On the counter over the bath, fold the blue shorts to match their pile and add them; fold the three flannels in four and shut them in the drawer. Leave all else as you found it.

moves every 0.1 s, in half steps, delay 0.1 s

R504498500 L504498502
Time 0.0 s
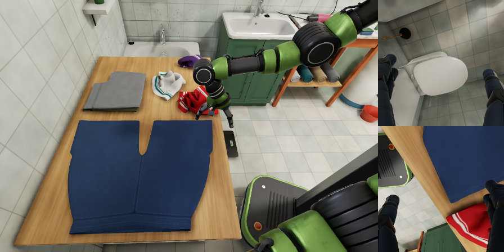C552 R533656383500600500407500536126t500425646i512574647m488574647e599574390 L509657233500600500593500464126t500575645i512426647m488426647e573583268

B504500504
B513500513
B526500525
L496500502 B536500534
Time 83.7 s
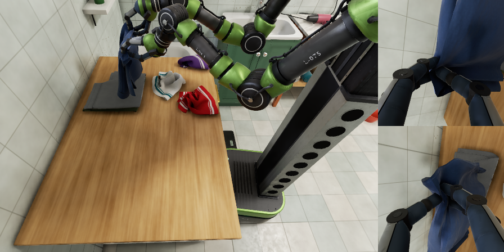C552 R442601461432573509573564525002t500494642i512507649m488519644e573603454 L446604419407536511538591515000t500501642i512489651m488481644e558599365

hold
hold
hold
hold
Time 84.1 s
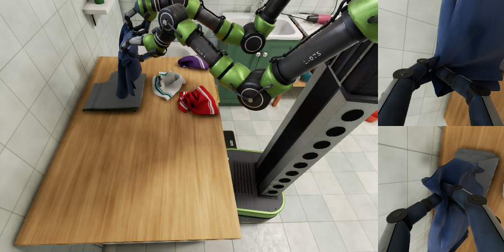C552 R442601461432573509573564525002t500494642i512507649m488519644e573603454 L446604419407536511538591515000t500501642i512489651m488481644e558599365

hold
hold
hold
R500496500 L499498497
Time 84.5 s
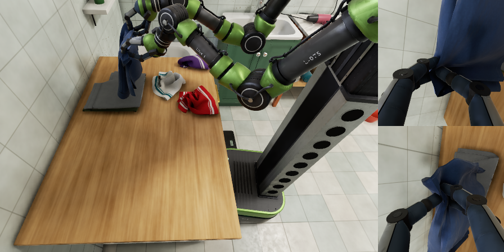C552 R442601461432573509573564525002t500494642i512507649m488519644e573603454 L446604419407536511538591515000t500501642i512489651m488481644e558599365

R496496500 L496498499
R489496500500498500500 L489498500
R484496503 L485498501499498502500
R480496503501498503500 L478496500
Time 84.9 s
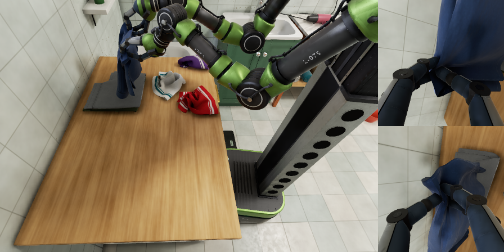C552 R441601462433573508573564525002t500494642i512507649m488519644e572603454 L444604419407536511537592515000t500501642i512489651m488481644e557598365

R473494503 L474496501
R469496503 L467496503499500502500
R464494504499500502500 L463496503500500504500
R460494504499500504500 L460496504
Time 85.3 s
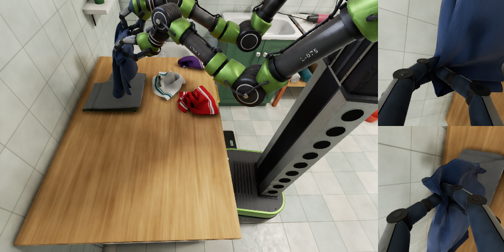C552 R435600462432573508572565526002t500494642i512507649m488519644e568601454 L439604420407535510536592515000t500501642i512489651m488481644e554596367

R457494505 L456496503500500504500
R453494506499500504500 L454496504
R450494507499500504500 L449496504499502504500
R447492506500500504500 L447494506498502506500
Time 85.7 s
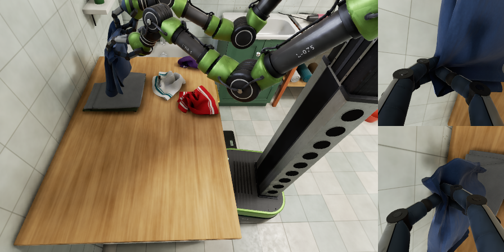C552 R427600464431572508571566525002t500494642i512507649m488519644e562598455 L431603421406533510534593515000t500501642i512489651m488481644e549593369

R446492507500500504500 L445494505500500506500
R444494507500498504500 L445494505500500506500
R444494507499498504500 L445494505500500504500
R444492507499500504500 L442494506500500504500
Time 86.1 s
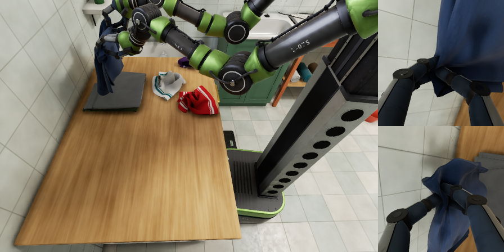C552 R417599465429570507569568525002t500494642i512507649m488519644e554594456 L421603422405530510532594514000t500501642i512489651m488481644e543588371

R446492507499500504500 L442494506500500504500
R447492506500500504500 L445494505500500504500
R448494506499498504500 L447494504500500504500
R451492505499500504500 L451494505500500504500
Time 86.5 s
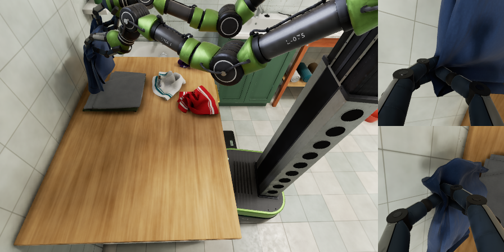C552 R407599467428569506568569525002t500494642i512507649m488519644e546587458 L410602424405528510529594515000t500501642i512489651m488481644e535581374

R453492506499500504500 L454494504500500504500
R458492503500500504500 L458494503499502504500
R460494504 L461494502499502504500
R465494502500498504500 L465496502499500504500
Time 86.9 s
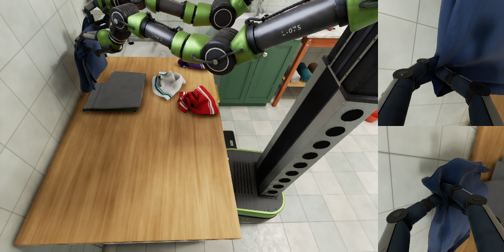C552 R398598468426568506567570525002t500494642i512507649m488519644e539581459 L402602425404526511527595514000t500500642i512489651m488481644e529574376

R470492501 L468496501500500504500
R476494502 L474496501
R482494502499500502500 L480494501
R489494502 L487494500
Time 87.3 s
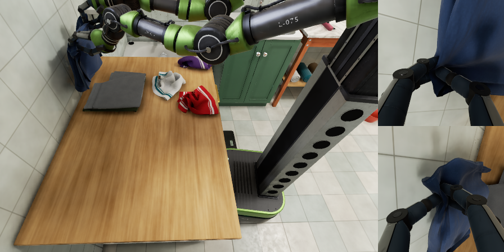C552 R392598469425566505565571525002t500494642i512507649m488519644e533574460 L396602426403524511525596514000t500500642i512489651m488481644e523566377

R494494500 L492494499
hold
hold
hold
